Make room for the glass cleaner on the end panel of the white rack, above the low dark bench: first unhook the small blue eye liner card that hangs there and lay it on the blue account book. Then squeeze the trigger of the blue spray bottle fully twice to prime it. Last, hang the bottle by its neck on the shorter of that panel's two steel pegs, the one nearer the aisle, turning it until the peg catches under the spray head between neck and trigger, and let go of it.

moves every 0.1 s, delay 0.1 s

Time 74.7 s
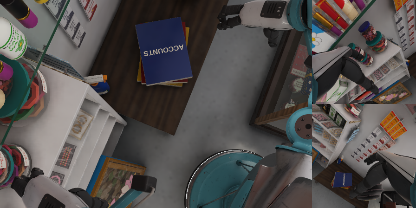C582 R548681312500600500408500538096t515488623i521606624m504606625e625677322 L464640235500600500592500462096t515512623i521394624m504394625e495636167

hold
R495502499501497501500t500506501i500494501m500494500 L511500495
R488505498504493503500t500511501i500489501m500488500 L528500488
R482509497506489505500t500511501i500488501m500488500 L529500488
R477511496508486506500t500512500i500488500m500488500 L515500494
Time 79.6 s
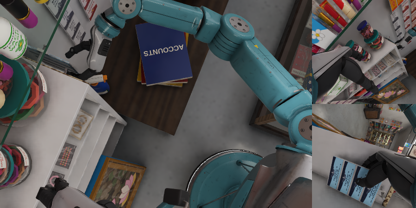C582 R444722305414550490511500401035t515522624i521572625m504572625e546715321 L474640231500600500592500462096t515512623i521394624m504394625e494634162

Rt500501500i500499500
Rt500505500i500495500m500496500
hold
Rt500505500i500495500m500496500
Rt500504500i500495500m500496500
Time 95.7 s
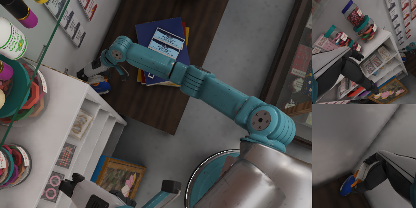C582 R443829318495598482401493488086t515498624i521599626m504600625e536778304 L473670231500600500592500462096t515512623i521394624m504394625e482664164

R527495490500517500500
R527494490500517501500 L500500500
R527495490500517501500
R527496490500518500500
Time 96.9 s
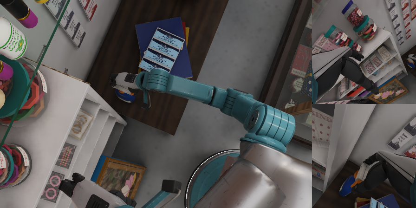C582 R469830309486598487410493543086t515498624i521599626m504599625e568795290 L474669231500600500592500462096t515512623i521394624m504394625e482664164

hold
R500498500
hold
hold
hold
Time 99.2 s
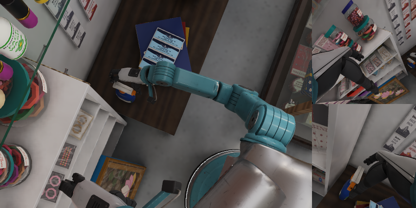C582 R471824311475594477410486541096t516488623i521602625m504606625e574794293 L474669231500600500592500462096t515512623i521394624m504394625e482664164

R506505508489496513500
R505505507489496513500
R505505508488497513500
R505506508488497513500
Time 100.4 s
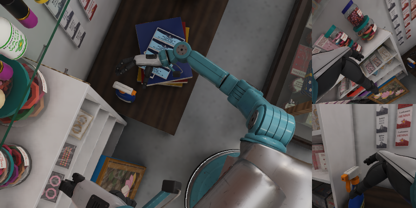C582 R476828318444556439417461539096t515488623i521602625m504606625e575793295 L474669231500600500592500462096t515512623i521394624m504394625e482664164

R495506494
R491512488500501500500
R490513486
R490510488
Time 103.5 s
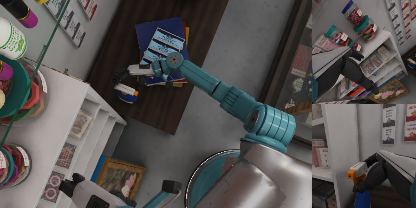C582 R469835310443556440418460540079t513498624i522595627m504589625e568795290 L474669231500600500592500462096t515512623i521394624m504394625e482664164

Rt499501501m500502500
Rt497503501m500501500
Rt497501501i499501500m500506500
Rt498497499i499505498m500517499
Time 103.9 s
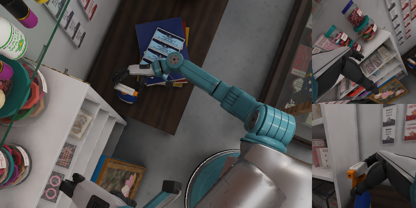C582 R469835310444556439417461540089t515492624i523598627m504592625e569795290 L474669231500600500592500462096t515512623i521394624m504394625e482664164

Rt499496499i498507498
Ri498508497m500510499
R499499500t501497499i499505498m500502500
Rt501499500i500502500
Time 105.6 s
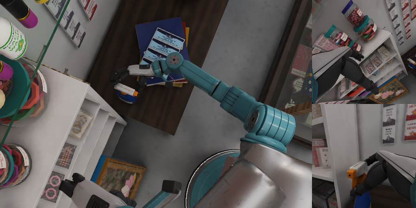C582 R469835310444557440417461540095t515490623i521599626m504601625e569795290 L474669231500600500592500462096t515512623i521394624m504394625e482664164

Rm500495500
Rm500495500
Ri500503499m500495500
Rm500495500
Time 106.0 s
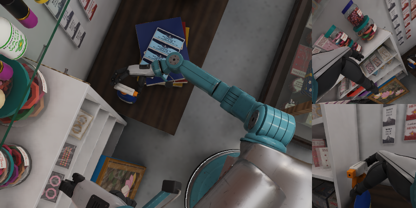C582 R469835310444557440417461540093t515491624i521601626m504595625e569795290 L474669231500600500592500462096t515512623i521394624m504394625e482664164

Rm500495500
Rm500495500
Rm500495500
Rt500514503i500495502m500496500
Rt501532503i499483503m500491499
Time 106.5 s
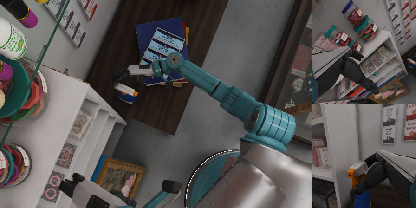C582 R469835310444557440417461540090t515491624i521601626m504591625e569795290 L474669231500600500592500462096t515512623i521394624m504394625e482664164

Rt502549499i499473503m500486498
Rt502546498i499475502m500483497
Rt505540496i499476501m500481497
Ri499476501
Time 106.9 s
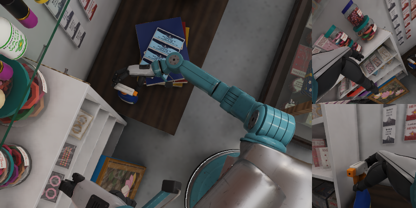C582 R469835310444556440417460540071t513504626i521592628m504588625e568795290 L474669231500600500592500462096t515512623i521394624m504394625e482664164

hold
Rt505533497i499482501m500485498
Rt502515501i499493501m500494500
Rt500501500i500501500m500501500
Rt500500501i500502500m500502500
Rt500501501i500501500m500502500
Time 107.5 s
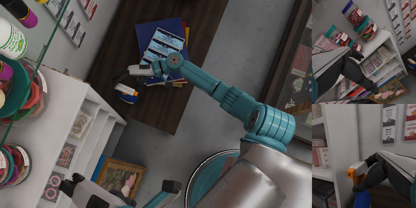C582 R469835310444556440417460540079t513498625i521594627m504589625e568795290 L474669231500600500592500462096t515512623i521394624m504394625e482664164

Rt499505501i500500501m500502500
Rt499505501i500501500m500504500
Rt499500500i500504499m500514500
Rt500498499i500506498m500517499
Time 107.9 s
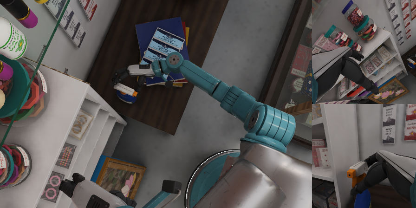C582 R469835310444557439417461540089t515492624i522599626m504594625e569795290 L474669231500600500592500462096t515512623i521394624m504394625e482664164

Rt500497499i499507498m500511500
Rt501496499i499506498m501503500
hold
Ri500501500
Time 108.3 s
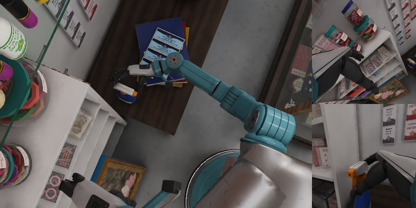C582 R469835310444557440417461540096t515489623i521606624m504607625e568795290 L474670231500600500592500462096t515512623i521394624m504394625e482664164

Ri500499500
hold
R503500505
R505499510
R507499516499500499500
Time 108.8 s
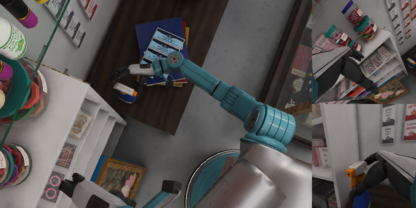C582 R470835312444556440417461540096t515488623i521606624m504607625e569795291 L474669231500600500592500462096t515512623i521394624m504394625e482664164

R509500519499499498500
R505504515497498494500
R499509507495496489500
R496512502495496487500
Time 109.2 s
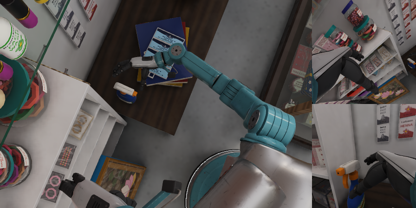C582 R472837318451558435413470539096t515488623i521606624m505607625e566792298 L474669231500600500592500462096t515512623i521394624m504394625e482664164

R496512502495496487500
R496512502494496486500
R495512502494496486500
R496510501495497489500
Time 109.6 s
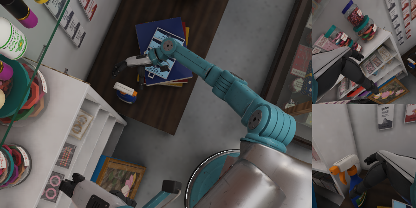C582 R471842318467560427407492535096t515488623i521606624m505607625e558787304 L474669231500600500592500462096t515512623i521394624m504394625e482664164

R497507501497498491500
R499504501498498495500
R500502501500499498500
hold
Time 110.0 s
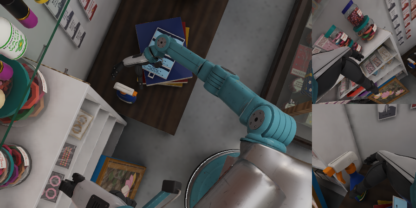C582 R471844318474560424406501533096t515488623i521606624m505607625e553784306 L474670231500600500592500462096t515512623i521394624m504394625e482664164

R500500500
Rt500502501i500495502m500498500
Rt500507502i500488502m500492500
Rt500512501i500484501m500488500
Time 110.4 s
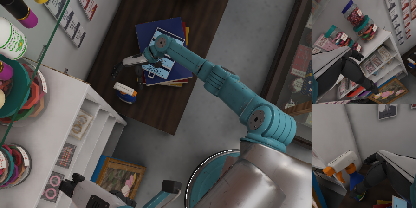C582 R471844318474561425406501533096t515489624i521601625m505604625e553785306 L474669231500600500592500462096t515512623i521394624m504394625e482664164

Rt500512501m500488500
Rt500510500i500491499m500488500
Ri500489500m500488500
Ri500487500m500488500
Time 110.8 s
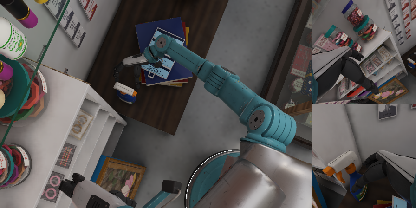C582 R471844318474561425406501533068t515504626i521585625m505588625e553785306 L474669231500600500592500462096t515512623i521394624m504394625e482664164

Rt500502498i501487500m500488500
Rt500507499i501495500m499488500
Rt500510500i500496500m499495500
Rt500511500m500495500
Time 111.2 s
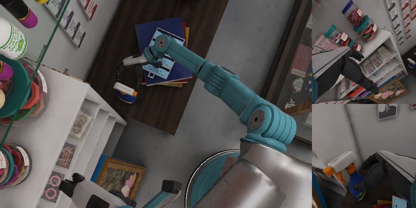C582 R471844318474561425406501533050t515509624i521574625m504575625e553785306 L474669231500600500592500462096t515512623i521394624m504394625e482664164

Rt500511500m500498500
Rt500507499i500494499m500495499
Rt500500499i501500500m500499500
Rt500502500i500501500
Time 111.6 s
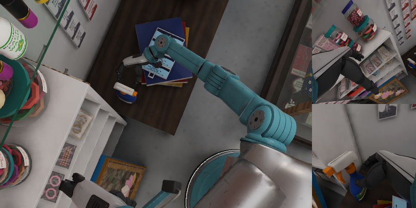C582 R471844318474560425406501533037t515519624i521570625m504571625e553785306 L474669231500600500592500462096t515512623i521394624m504394625e482664164

R499500496t501513498i500494499m500497499
R498500492t500500501i500501500m500501500
R497500489t500500501
R497500488
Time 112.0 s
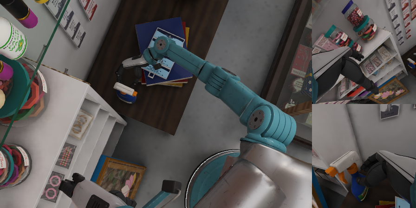C582 R470844315474561425406501533034t515522624i521571625m504572625e555786304 L474669231500600500592500462096t515512623i521394624m504394625e482664164

R497500487t500499500
R496500488
R496500490
R497500492
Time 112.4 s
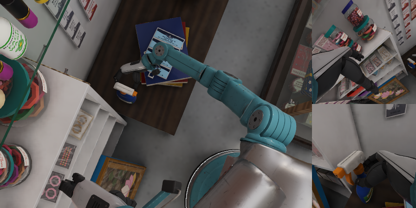C582 R468844310474561425406501533036t515521624i521572625m504573625e557788302 L474669231500600500592500462096t515512623i521394624m504394625e482664164

hold
hold
hold
Rt500505500i500497500m500496500
Ri500496500m500495500
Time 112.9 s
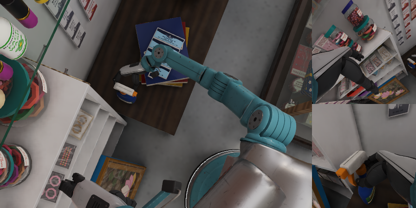C582 R468844309474560425406501533035t515522624i521572625m504572625e557788302 L474669231500600500592500462096t515512623i521394624m504394625e482664164

Rt500505500m500495500
Rt500504500i500496500m500495500
Rt500504500i500496500m500495500
Rt500499500i500496500m500499500
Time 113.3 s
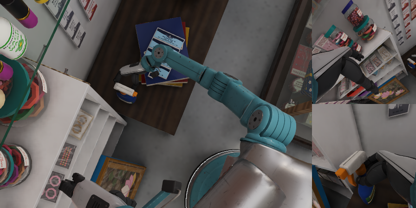C582 R468844309474560425406501533026t516526625i521568625m504567626e557788302 L474669231500600500592500462096t515512623i521394624m504394625e482664164

Ri500496501
Ri500496500
Ri500495500
Ri500493500
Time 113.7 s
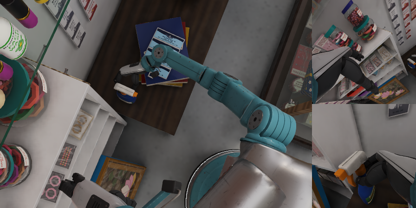C582 R468844309474560425406501533026t516524625i521564626m504567625e557788302 L474669231500600500592500462096t515512623i521394624m504394625e482664164

Rt500511498i500493498m500496499
Rt502525493i499486495m500492497
Ri499487494
R500500499t502523492i499486494
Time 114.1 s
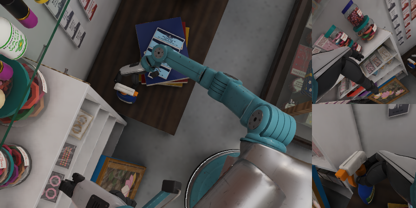C582 R468844309474560425406501533022t515527624i521562626m504565625e557788302 L474670231500600500592500462096t515512623i521394624m504394625e482664164

R501497500t503527491i499483493m501491497
R501488501t503528489i499481492m501490496
R501476503t504531487i499478491m501488495
R501465504t505535485i499476490m500487495
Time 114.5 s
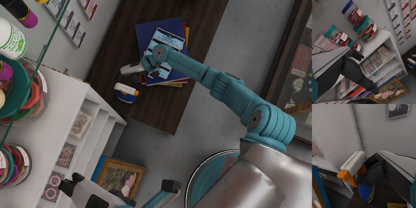C582 R468840310474561425406501533021t514528624i522562625m505566625e560789302 L474670231500600500592500462096t515512623i521394624m504394625e482664164

R500457503499501500500t506538483i498474488m500485494e519494514
R495451503499502499500t507538482
R491447502499502498500i493479489m500483493
R489446502499502498500t511538482i496477489
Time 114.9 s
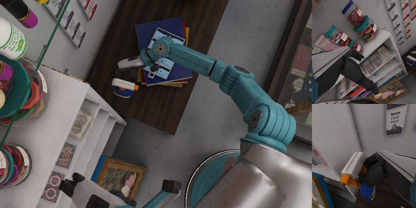C582 R467820311474561425406503535020t511529623i522561625m504566625e567785309 L474669231500600500592500462096t515512623i521394624m504394625e482664164

R488445503499502498500
R488445502499502498500
R489446502499502498500t510538482i501474488m500486494
R489447502499502498500
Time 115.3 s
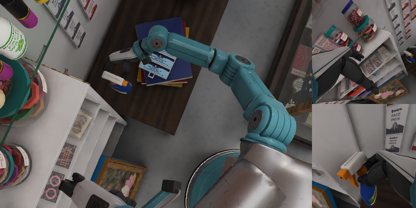C582 R462797312474561425408507538020t512529624i519562625m504565625e564779316 L474670231500600500592500462096t515512623i521394624m504394625e482664164

R488446502499502498500
R488446502499502498500
R489446503499502498500
R489446502499502497500t511538482
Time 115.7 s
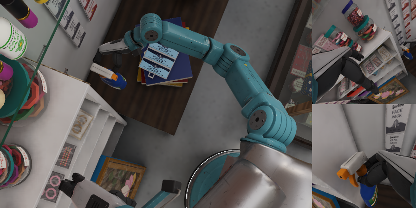C582 R456774312473561425409510541020t512529624i519562625m504565625e557771322 L474670231500600500592500462096t515512623i521394624m504394625e482664164

R489446502500502497500
R489446502500502498500
R489446502499502498500
R489447501499502498500
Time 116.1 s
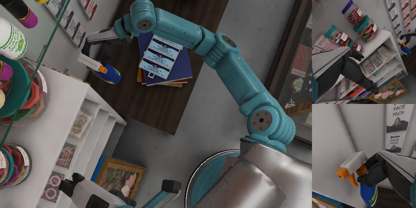C582 R452752313473561425411514543020t513529624i519562625m504565625e546760326 L474670231500600500592500462096t515512623i521394624m504394625e482664164

R491448500500502498500
R493450499500502498500
R495451498500502498500
R496453496500502498500
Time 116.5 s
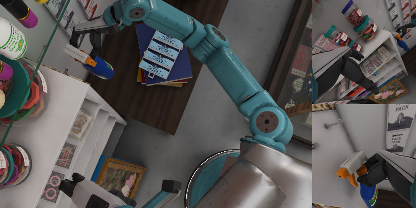C582 R448730313473562426413517546020t513529624i519562625m504565625e536746327 L474670231500600500592500462096t515512623i521394624m504394625e482664164

R498458495
R499466495500501499500t512538482
R499476497
R500488499
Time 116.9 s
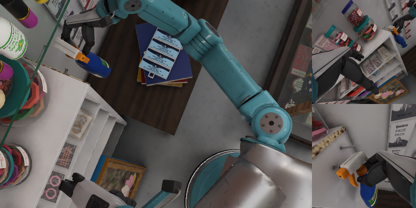C582 R447716311473562426414518547020t514529624i519562625m504564625e530736326 L474670231500600500592500462096t515512623i521394624m504394625e482664164

hold
R500499500
R500498500
R500498498499500500500
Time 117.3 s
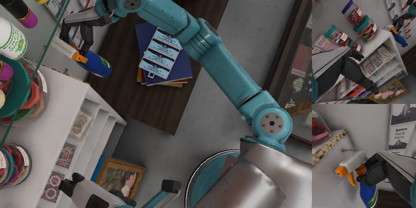C582 R447715311473562426414518547019t515528624i519562625m504564624e530736326 L474670231500600500592500462096t515512623i521394624m504394625e482664164

R498499494499499501500
R495500490499498502500
R493500487498498503500
R494500486498498503500
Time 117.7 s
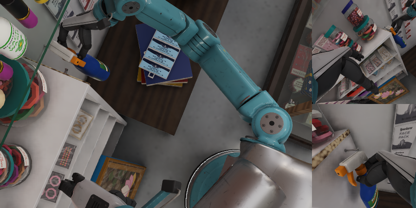C582 R445715307473559424412517545019t516528624i519562625m504564624e529737325 L474670231500600500592500462096t515512623i521394624m504394625e482664164

R495500486
R495499488
R496500492t508538482m501488495
R497502496500500499500
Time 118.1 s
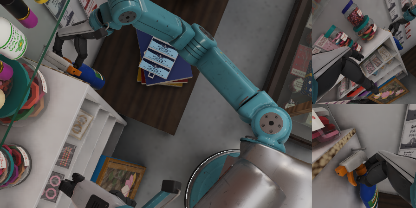C582 R443716302473558424411516544019t516528624i519562625m504564624e527739323 L474670231500600500592500462096t515512623i521394624m504394625e482664164

R498503498
R499503500499500498500
R500503501
R500502500
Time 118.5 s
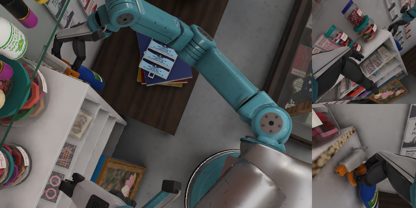C582 R442717302474558423412517543019t516528624i519562625m504563624e526739323 L474669231500600500592500462096t515512623i521394624m504394625e482664164

hold
hold
R500499500t506538482
hold
R500499500500500500500
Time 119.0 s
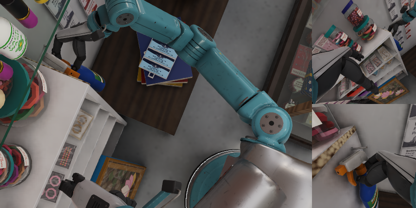C582 R442717302474558423412518543019t516528624i519562625m504563624e526739323 L474670231500600500592500462096t515512623i521394624m504394625e482664164

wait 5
R500500500t504531487i501478490m500491496
Rt502513497i501492498m500496499
Rt500499500i500501500m500501500
Rt500499500i499501500
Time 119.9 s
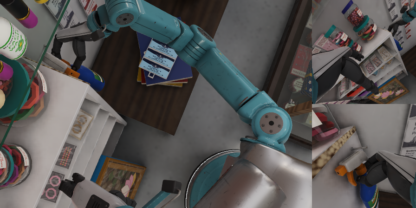C582 R442717302473558423412518544021t516528624i520563625m504564624e526739323 L474669231500600500592500462096t515512623i521394624m504394625e482664164

Rt500498500i499501500m500501500
Rt500498500i499502500m500502500
Rt500495500i500505500m500505500
Rt500495500i501509499m500508500
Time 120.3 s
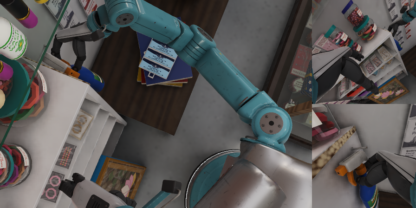C582 R442717302474558423412518544026t516525624i518565626m504567625e526739323 L474670231500600500592500462096t515512623i521394624m504394625e482664164

Ri502509499m500506500
Rt500499500i502504500m500502501
hold
R501501503i501498500
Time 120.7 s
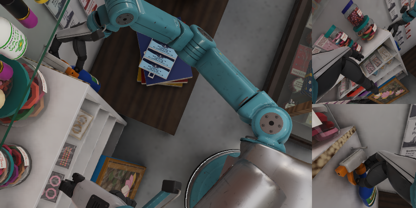C582 R442717302474558423412518543037t516521624i520574625m504573625e526739323 L474670231500600500592500462096t515512623i521394624m504394625e482664164

R502501506
R504501511i500499500
R506500516
R511499520
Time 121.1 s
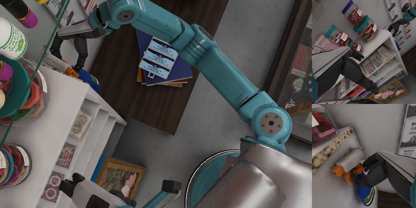C582 R444717305474558423412518543036t516521624i521572625m504572626e528739324 L474670231500600500592500462096t515512623i521394624m504394625e482664164

R515498521
R515499519
R513500515
R508500508
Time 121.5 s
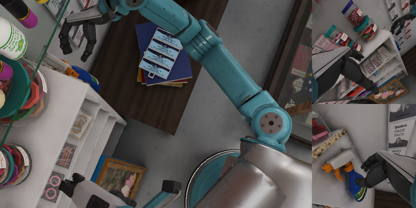C582 R449717313474558423412518543036t516521624i521572625m504572626e533739327 L474669231500600500592500462096t515512623i521394624m504394625e482664164

hold
R501500500
hold
R501499501t499498500i500503500m500502500
